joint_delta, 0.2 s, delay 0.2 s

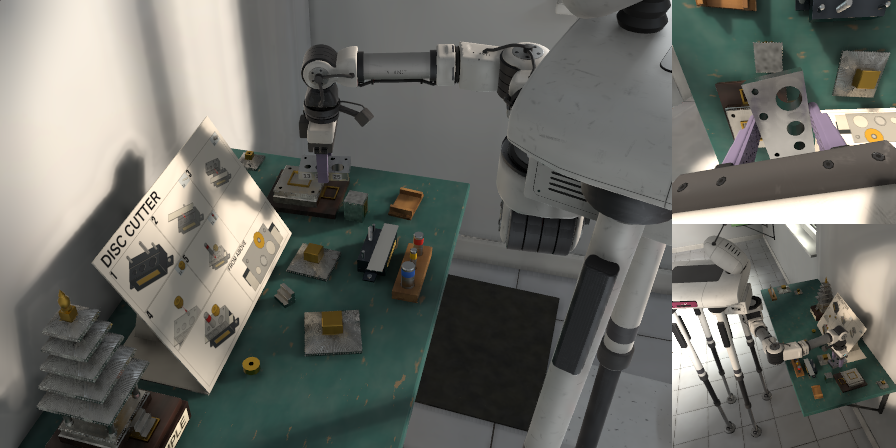R joints 69 93 -91 99 -87 88 2, 733 -180 132, 1 -1 -100, -47 89 -1, 56. Torso joints 663. Base. Camera 13 835 1021, 44 -63 -64, -84 -55 -3

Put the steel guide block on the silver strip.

R497500500496500501499484 B433503501
